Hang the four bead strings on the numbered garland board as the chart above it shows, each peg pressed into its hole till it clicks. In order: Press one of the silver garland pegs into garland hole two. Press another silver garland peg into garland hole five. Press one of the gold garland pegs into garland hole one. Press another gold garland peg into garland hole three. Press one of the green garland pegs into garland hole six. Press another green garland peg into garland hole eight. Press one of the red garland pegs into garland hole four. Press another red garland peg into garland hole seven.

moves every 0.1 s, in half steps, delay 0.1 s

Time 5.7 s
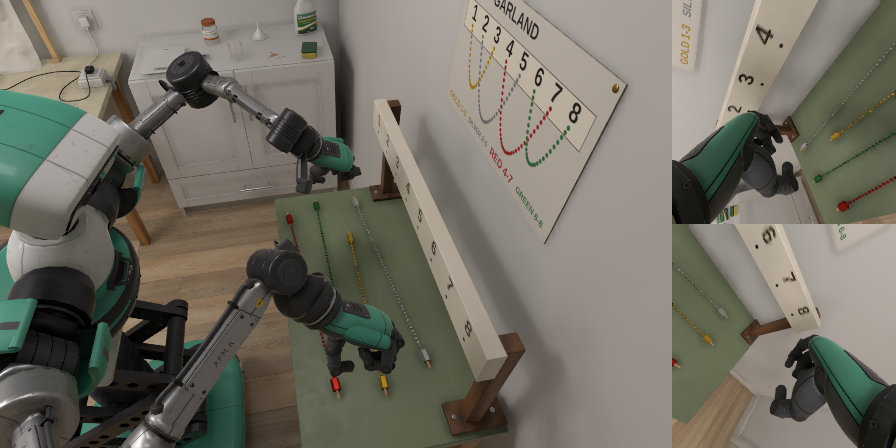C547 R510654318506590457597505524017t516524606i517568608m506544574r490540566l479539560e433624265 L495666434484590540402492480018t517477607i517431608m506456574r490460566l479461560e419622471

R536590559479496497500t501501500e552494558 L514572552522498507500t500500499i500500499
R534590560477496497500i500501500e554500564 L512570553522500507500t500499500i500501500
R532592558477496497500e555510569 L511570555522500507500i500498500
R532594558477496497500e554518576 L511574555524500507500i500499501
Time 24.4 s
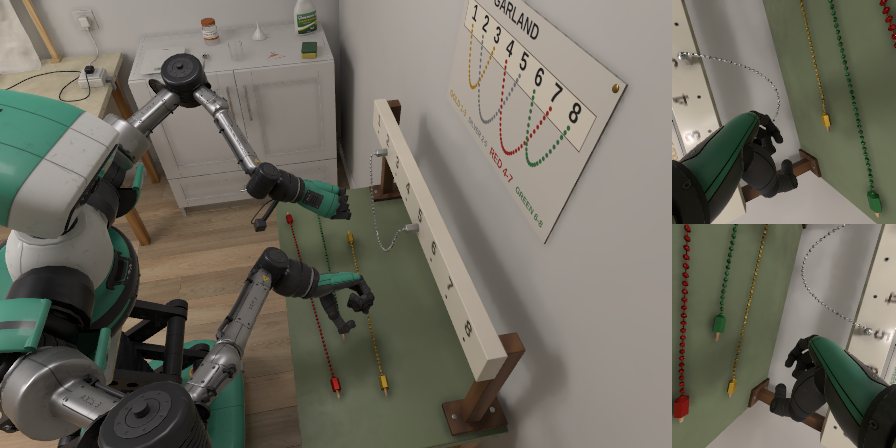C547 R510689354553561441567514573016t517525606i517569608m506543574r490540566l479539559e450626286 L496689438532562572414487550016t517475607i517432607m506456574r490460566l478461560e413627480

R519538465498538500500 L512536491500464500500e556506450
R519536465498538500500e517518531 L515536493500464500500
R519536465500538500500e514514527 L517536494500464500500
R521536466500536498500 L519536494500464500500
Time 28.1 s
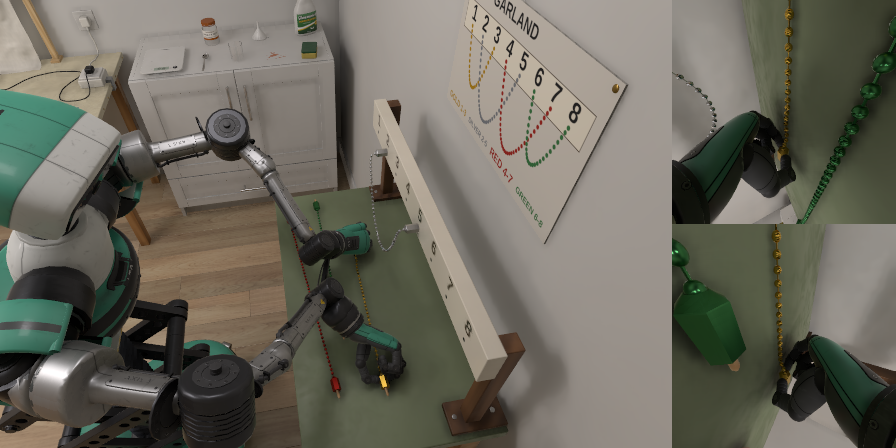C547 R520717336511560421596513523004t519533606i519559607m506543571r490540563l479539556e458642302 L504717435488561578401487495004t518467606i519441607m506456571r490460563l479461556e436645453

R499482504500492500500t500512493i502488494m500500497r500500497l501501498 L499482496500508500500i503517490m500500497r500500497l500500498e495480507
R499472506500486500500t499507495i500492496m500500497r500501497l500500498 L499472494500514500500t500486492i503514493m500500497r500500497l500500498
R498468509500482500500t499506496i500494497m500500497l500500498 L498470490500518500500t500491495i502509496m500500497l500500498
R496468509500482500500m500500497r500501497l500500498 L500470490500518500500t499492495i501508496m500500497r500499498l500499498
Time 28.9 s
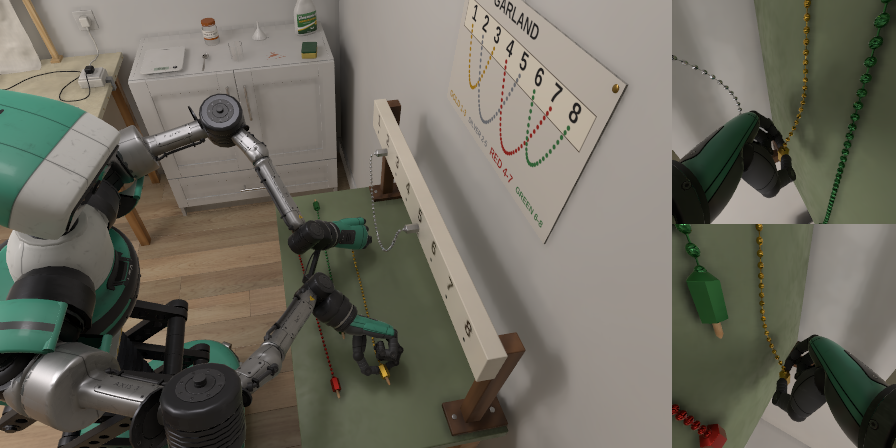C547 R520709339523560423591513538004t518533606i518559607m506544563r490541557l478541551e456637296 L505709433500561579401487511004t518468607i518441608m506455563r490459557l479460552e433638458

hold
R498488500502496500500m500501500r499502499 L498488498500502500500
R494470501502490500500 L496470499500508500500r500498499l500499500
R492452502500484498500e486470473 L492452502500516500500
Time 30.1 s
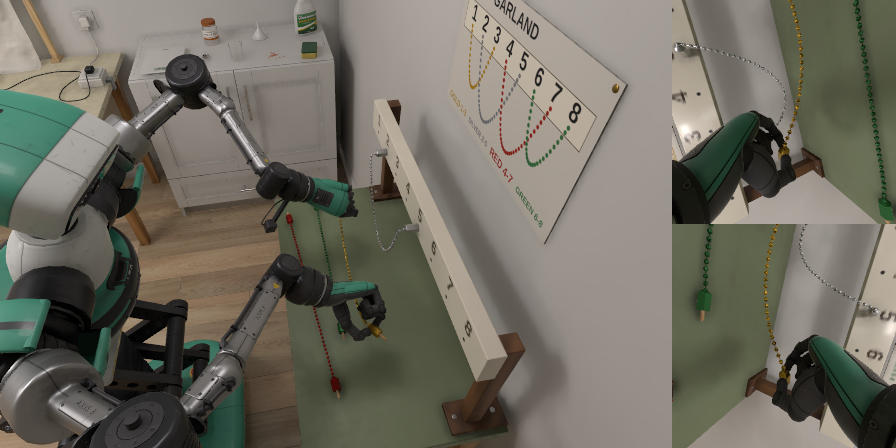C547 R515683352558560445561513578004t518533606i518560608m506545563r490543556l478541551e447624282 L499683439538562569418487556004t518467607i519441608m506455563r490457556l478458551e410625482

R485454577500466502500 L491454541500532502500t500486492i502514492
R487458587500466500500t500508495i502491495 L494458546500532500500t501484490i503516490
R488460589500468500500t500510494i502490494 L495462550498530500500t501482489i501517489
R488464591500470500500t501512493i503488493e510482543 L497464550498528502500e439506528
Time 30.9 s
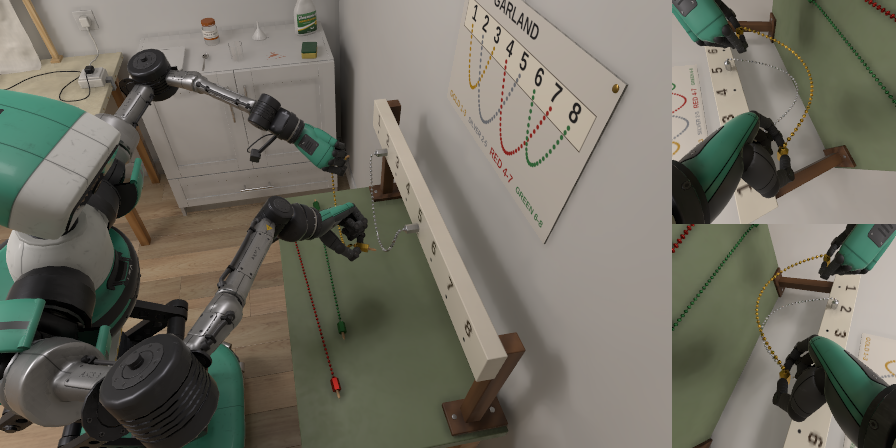C547 R511666391576561476519514597004t518533606i520559608m506545563r490543556l478541551e450615298 L499666457563563545451488586004t517467607i518441608m506455563r490457556l478458551e384630495

R501466592500470500500t502518490i502482490 L505468548500530502500
R507466585502468500500 L513468546500532502500
R519472574502464500500 L520472543498534500500
R530476561502466500500 L530476534498532500500
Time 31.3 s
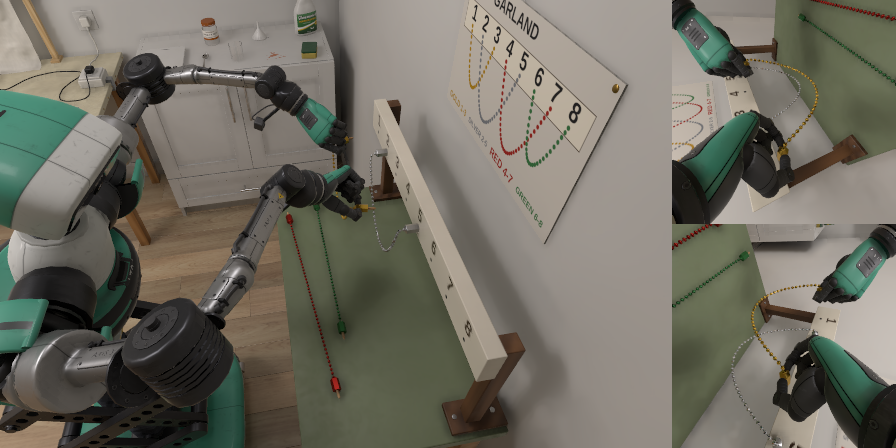C547 R513659410579561495496514599004t518533607i518559608m506545563r490543556l478541551e453616309 L502659466572563529472488595004t517467607i518441608m506455563r490457556l478458551e383632496

R538482549502470500500 L537482528500530500500e540492489
R537488535500478500500 L538486522500522500500t503484490i503516490e542488486
R530494522500486500500 L532490515500512500500t502487492i502513492e538492487
R519498510 L522498507500506500500t502491495i502510495m500500499r500499499l500500499e524496490
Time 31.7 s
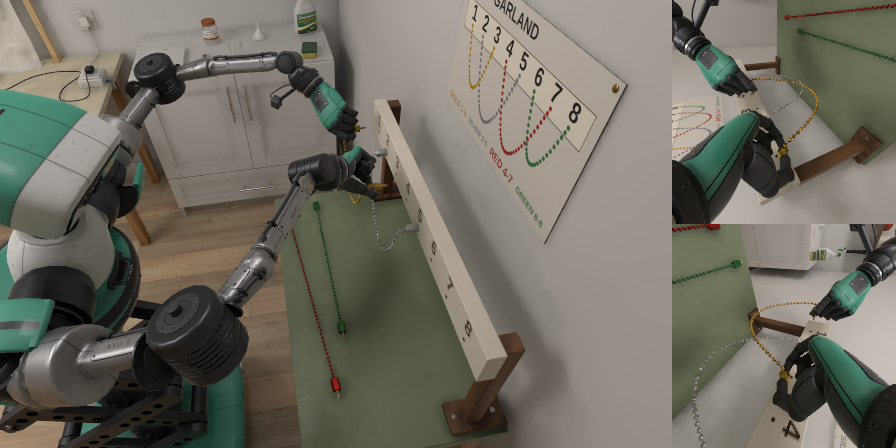C547 R520656419579561508479514597004t518533607i518559608m506545563r490543556l478541551e455621315 L510656471575564517488489599004t517467607i518441608m506455563r490457556l478458551e391631493

R509498502502498500500 Lt501492495i502508496
R502498500t501515491i503486492
Rt500510494i502490495m500500499l500501499
Rt501509495i502491496 L498498500
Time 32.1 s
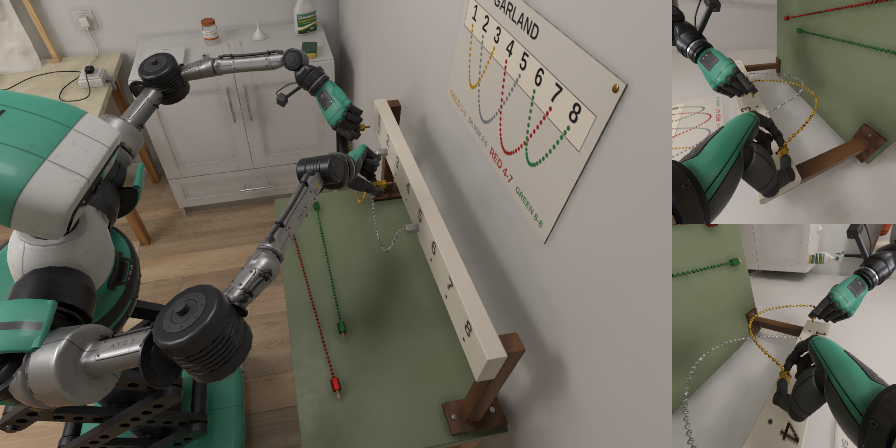C547 R521656420579561509479513597004t518533607i518559608m506545562r490543556l478542551e455622316 L511656471576564516489489599004t518467607i519441608m506455562r490456555l478458550e393631493

hold
hold
hold
hold
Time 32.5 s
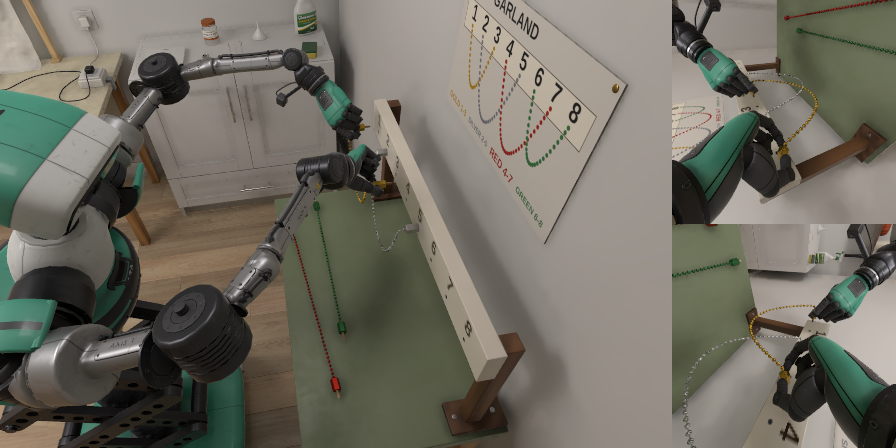C547 R521656420579561509479513597004t518533607i519559609m506545562r489543556l478542550e455622316 L511656472576564516489489599004t518467607i519441608m506455562r490456555l478458550e393631493

R499500513 L501500487502500498500
R498502527 L504500474
R499502531 L510500471502500498500
R502502526498498498500 L513500475
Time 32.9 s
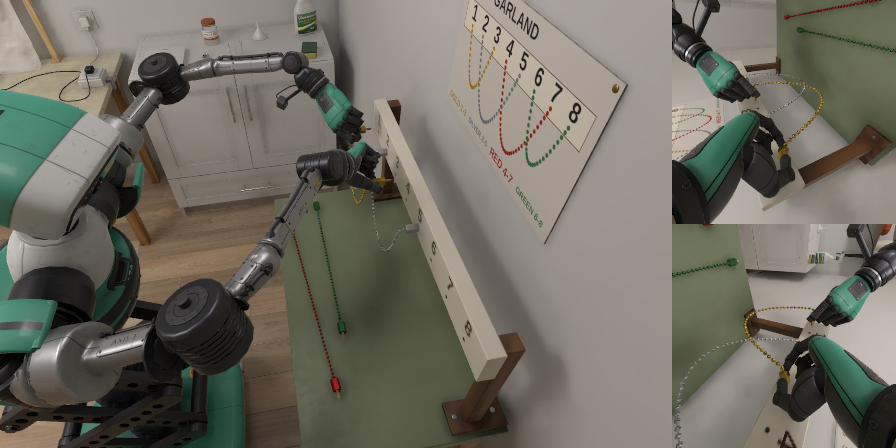C547 R521657424579561509479513597004t518533607i519559609m506545562r489543556l478542550e456623320 L512656468576562516488488599004t518467607i519441608m506455562r490456555l478458550e393630492

R506500519 L513500485500500498500
R511500512 L513498493
R512500506 L514498497
R513500503 L514498499
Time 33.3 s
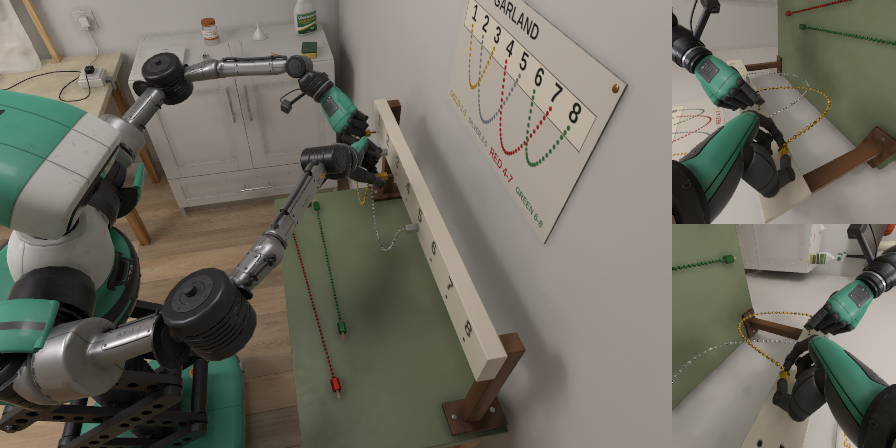C547 R523657427579561509478515596004t518533607i519559609m506545562r489543556l478542550e456624324 L515656465577562516488488599004t518467607i519441608m506455562r490456555l478458550e396630491

R513500501e500502508 L513500503
R511500502e497498505 L509500502
L504498501i501509495m500500501r500500501l501500501
Lt501490494i501511494
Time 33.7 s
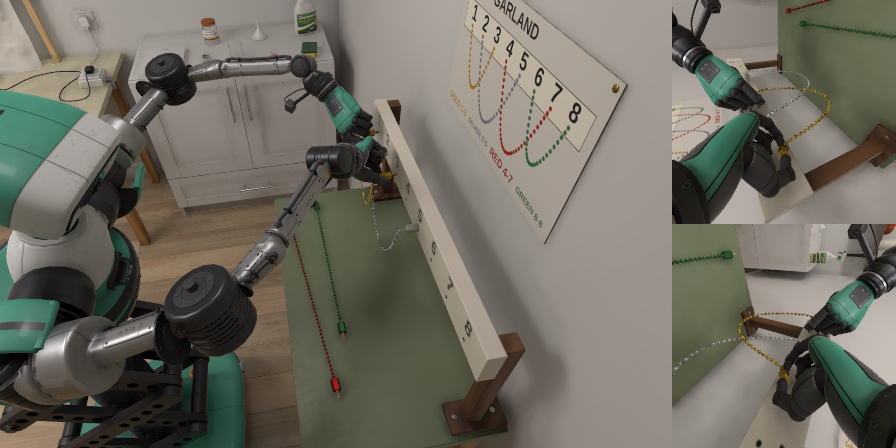C547 R525657427579561509478515596004t518533607i519559609m506545562r489543556l478542550e456624326 L517656466577562516488488599004t518467606i519441608m506455562r490456555l478458550e398630490

Ri501491495m500500501l500499501 Lt501492495i501509495
Rt500510494i501489494 Lt501490494i502511494
Rt501512493i502488493 L502500502t501488493i503513493
Rt501514492i503486492l501500500 Lt501486492i503514492
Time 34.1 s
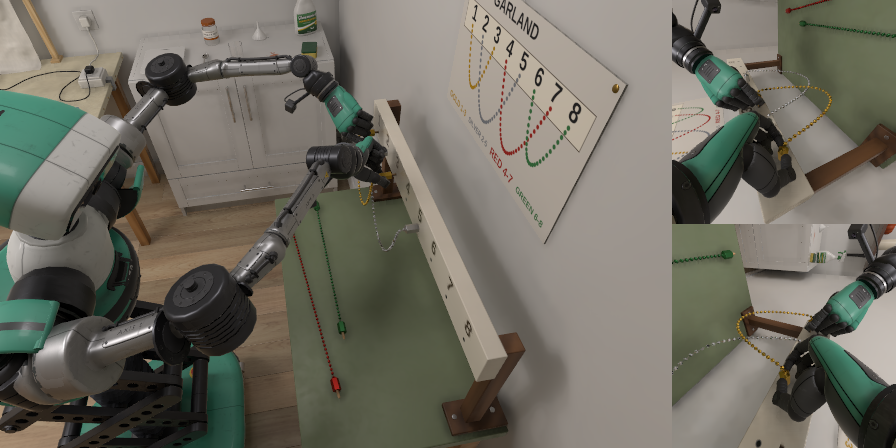C547 R525657428579560509478514596004t518533607i518559608m506545563r489543556l477542551e456624326 L517656466577562516488488599004t519467606i519441608m506455563r490456556l478458551e398630490

Rt501512493i503488493 Lt501484491i503516491
Rt500510494i501490494 Lt501483490i501517489
Rt500508495i501491495 Lt501482489
R502500502
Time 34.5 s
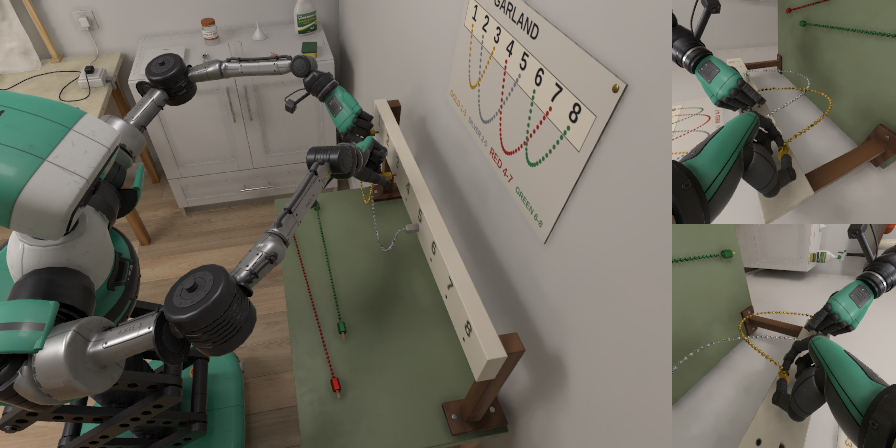C547 R525657427579560509478514596004t518533606i519559608m506545563r489543556l478542551e456624326 L517656466577562516488488599004t519467607i518441608m506455563r490456556l478458551e398630490

R504500501t500508496
Rt500510495i501490495
Rt500512493i501488493 L504500501
Rt500514492i502486492
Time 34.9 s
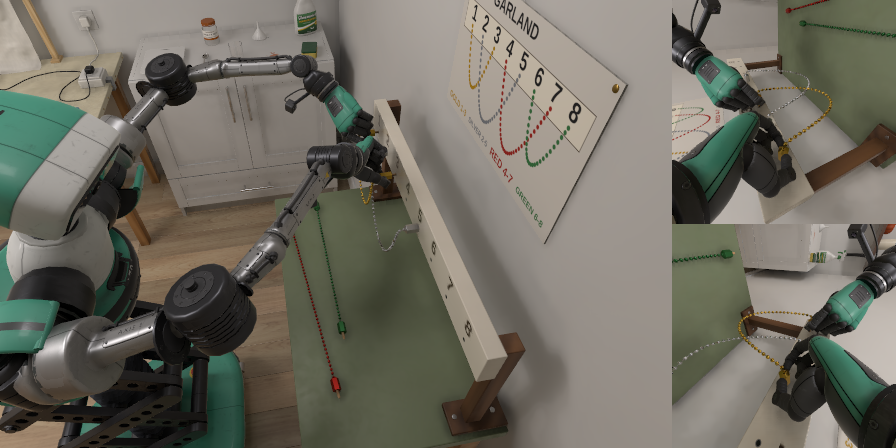C547 R525657428579561509478514596004t519533607i518559608m506545563r489543556l478542551e456624326 L517656466577562516488488599004t519467607i518441608m506455563r490456556l478458551e398630490

R504500501t501516491i503485491
R506500501t501518490i504483490 L507500503
R508502500t501518489i502482489
R511502502 L509500504
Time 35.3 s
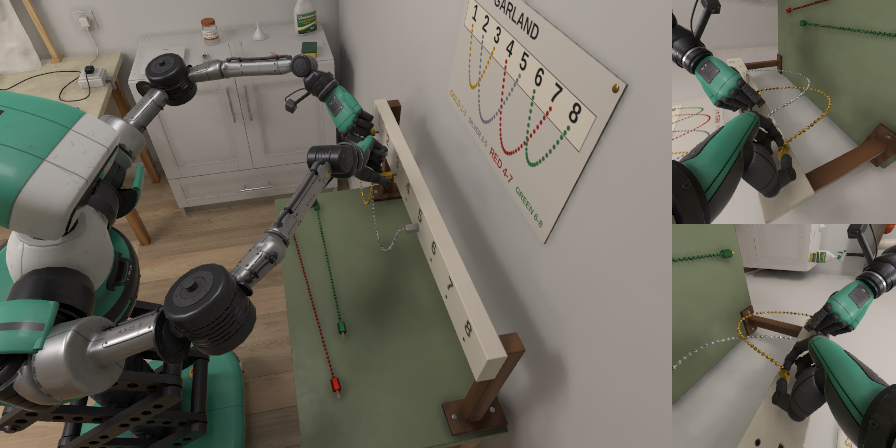C547 R526657428579561509478514596004t519533607i518559608m506545563r489543556l478542551e456625327 L517656466577562516489488599004t519467607i518441608m506455563r490456556l478458551e399630490

R513502501 L513502503
R513502501 L513502505
R510502500 L511500504
R513504501 L511500504
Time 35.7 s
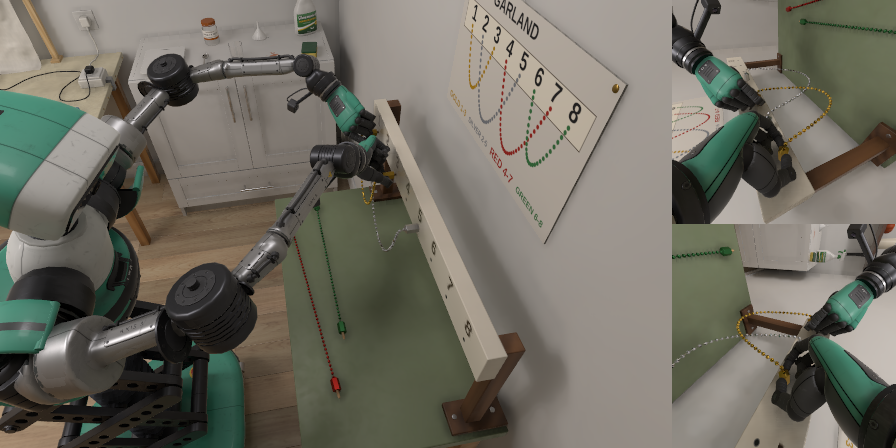C547 R527656428579560509478514596004t519533607i519559608m506545563r489543556l478542551e456625327 L518656466577562516489488599004t519467607i518441608m506455563r490456556l478458551e400630490

R515504501 L515502505
R518504500 L518502506
R520504499 L520502508
R523506501 L522502507
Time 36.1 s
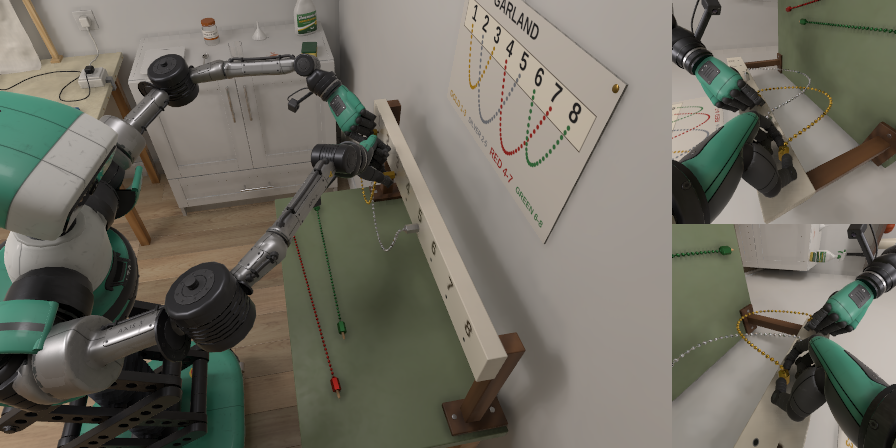C547 R528656428579560509478514596004t520533606i519559608m506545563r489543556l478542551e456626328 L519656466577562516489488599004t521467606i518441608m506455563r490456556l478458551e401630489

R523506501 L524504507
R525506500 L522504507
R523506501 L522504507t498483490e512494491
R523506501 L522504507500500500500e510494491
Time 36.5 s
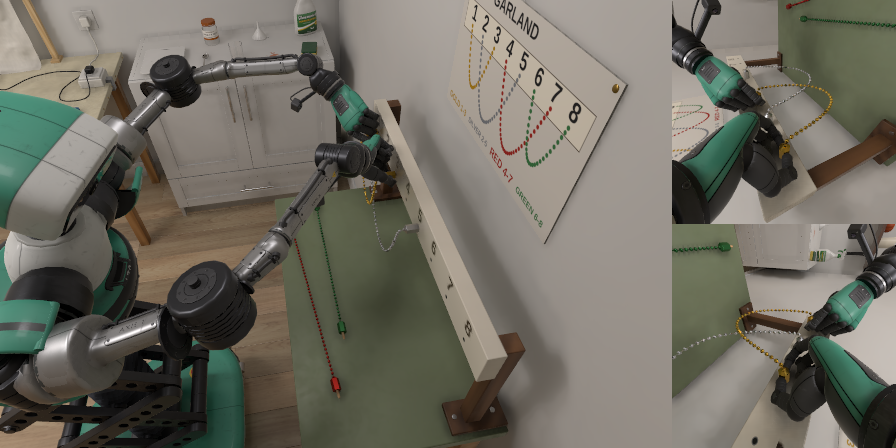C547 R530656428579560509478514596004t520533606i519559608m506545563r489543556l478542551e456627330 L521656466577562516489488599004t521467606i518441608m506455563r490456556l478458551e403630488

hold
hold
hold
hold
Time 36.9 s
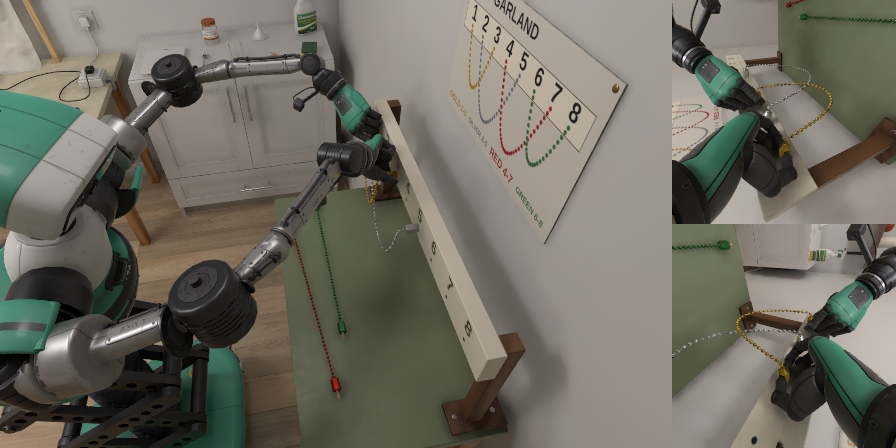C547 R530656428579560509478514596004t520533606i519559608m506545563r489543556l478542551e456627330 L522656467577562516489488599004t521467606i518441608m506455563r490456556l478458551e404629487

hold
Lt497483489
hold
hold
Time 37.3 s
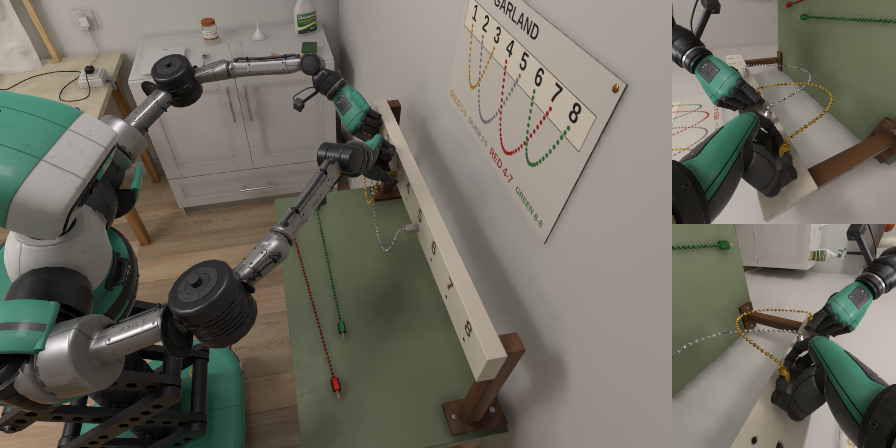C547 R530656428579560509478514596004t520533606i519559608m506545563r489543556l478542551e456627330 L522656467577562516489488599004t520467606i518441608m506455563r490456556l478458551e403629487

hold
Rt499518490i503482488
R516506500
Rt499511495i502488494 Lt498489495i502511494
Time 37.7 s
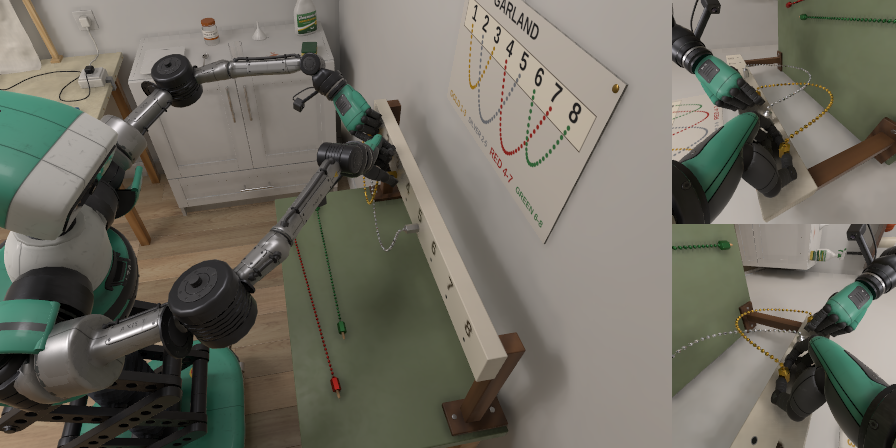C547 R530656428579560509478515596004t520533606i518559608m506545563r489543556l478542551e456627330 L522656467577562516489488599004t520467606i518441608m506455563r490456556l478458551e403629487

R512506499t500502499i501498499 Lt499498499i500502499
R508506498t500499500i501501500 L509504504t500501500i500499500
R503508497t500498500i499502500 L507504503t500502500i500499500
R493504497t500497501i500502500 L496502499t501503500i500498500
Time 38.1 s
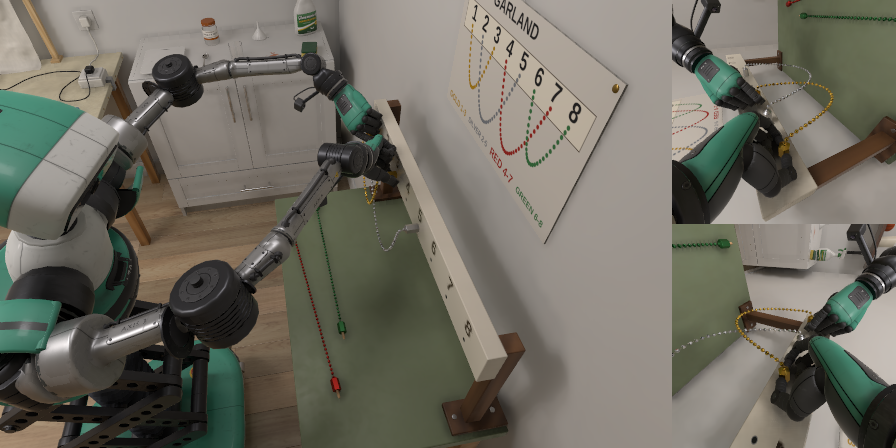C547 R531657428579560509478514596006t521532606i520561608m506545563r489543556l478542551e456627330 L523656467577561516489488599006t520468606i518440608m506455563r490456556l478458551e403629488

R475498498t500497501i500502500 L477498497t500503500i499498500
R455494492500502500500t499493501i499508500m500499503r500498502l500499502 L455498494500498500500t499507501i499492500m500501503r500502502l500501502
R434498482500506500500t498495501i498507500m500498507r500499504l500499503 L436502490500494500500t498505501m500501506r500501503l500501503
R429512469500514500500t497497499i498505499m500498507r500498507l501498506e487452454 L430514489500486500500t497503500r500502506l501503504
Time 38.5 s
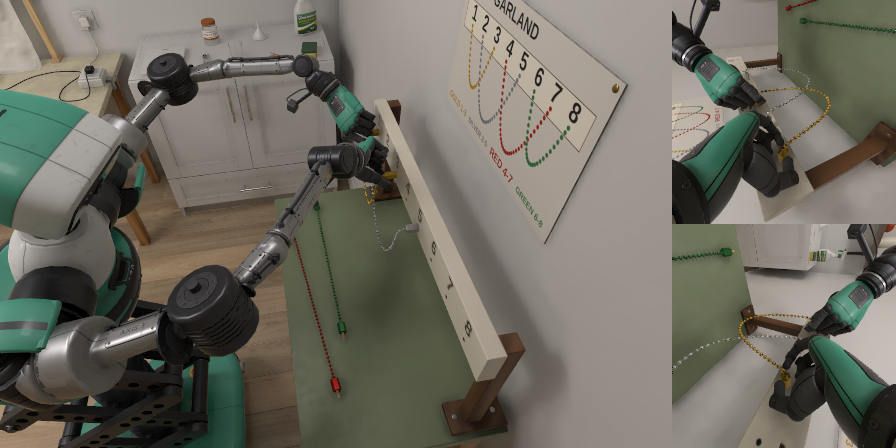C547 R522657426579560507480514597015t520526607i519568608m506544566r490542558l478541552e455623323 L514657466577561518487488598015t519474607i517433608m506456566r490458558l478459553e395630492

R439532459500526500500m500499507r500500505l501499504e483452461 L441530491500474502500m500500506l501502505
R454544453500534502500m500500505r500500502l500500503e484462475 L453544492500466502500m500500506r500500504l500500503
R465550455500536502500t499500500r500500502l500500502e491480486 L461550492500464500500r500500502l500500503
R471546453500538500500 L464548494500464500500r500500502
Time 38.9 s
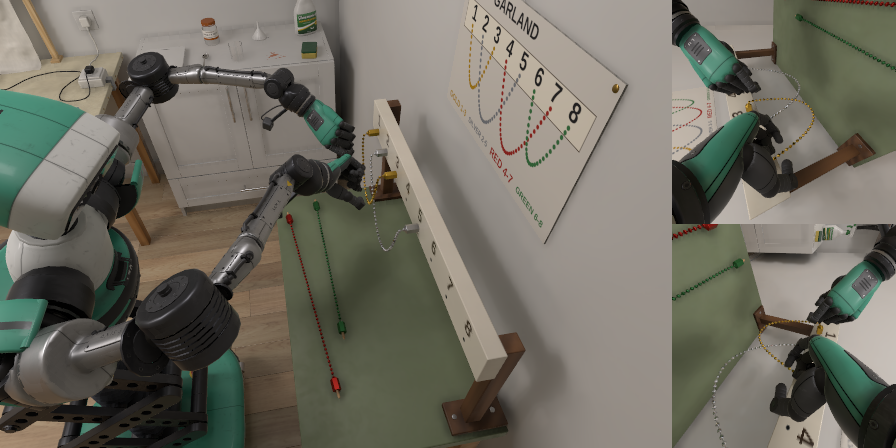C547 R511665416579560491501514599015t517525606i518569607m506543573r490542562l478540557e452615317 L503665465571562535465488593016t517475606i517431608m506456573r490458563l478460557e383632496

R471546455500538500500r500500502 L466548495500464500500m500500501e481522508
R473544455500538502500r500500502l501500501 L469546497500464500500r500500502l500500501e491524506
R476546456500538502500m500500501 L470546497500462500500r500501501e497518505
R478546456500538500500r500499501l501500501 L472544496500462500500r500501501
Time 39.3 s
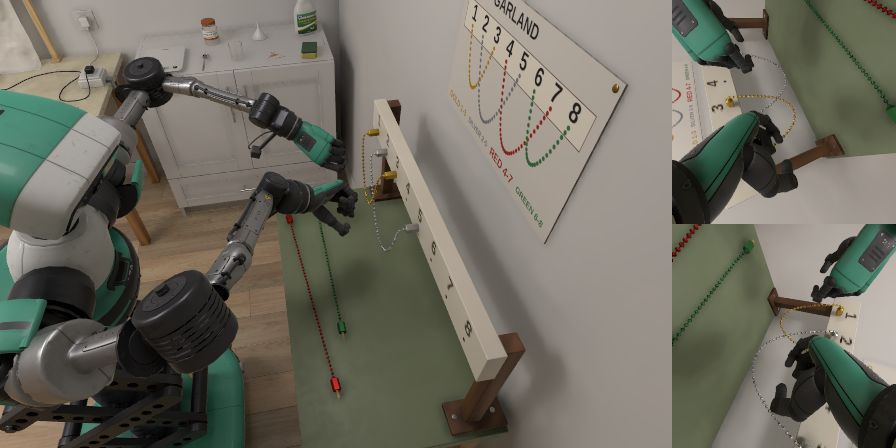C547 R506675405574560470528513595015t517525606i518569607m506543574r490541565l479540559e452615317 L495675464559562552442487580016t517475606i517431608m506456574r490459565l478461559e380636497

R482548457498538500500 L475544498500462500500r500501501
R484546457498538500500r500499501 L477544497500462500500
R488542458500538500500e510524516 L481542498500462500500
R492540457500538500500e515536511 L483540498500464500500
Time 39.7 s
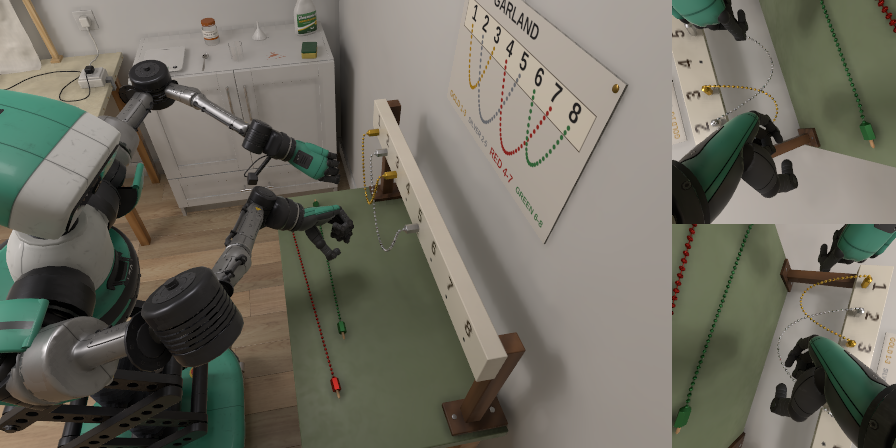C547 R502685395563560451553513584015t517525606i518569607m506543574r490540566l479540559e454618320 L490685465542562566422487561016t517475606i517431608m506456574r490460566l478461559e384637496

R494540456498538500500e515536511 L483538498500464500500
R495538458498536500500e509524514 L485538499502462500500
R496538458498536500500 L485538499500462500500e549492483
R498536457500538500500 L488536501500464500500
